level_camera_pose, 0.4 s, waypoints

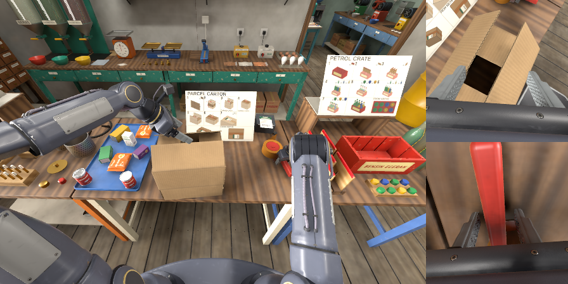R 385 757 598, -4 97 25, -99 0 -16, 50. L -106 411 462, 54 79 28, 46 0 -89, 90. Base. Head 0 45. Camera 1594, 0 71 71, 100 0 0
R596689399496597525401500484050 L474603365554579528546500411090 B500500500 E500500

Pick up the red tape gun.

R596689399496597525401500484003
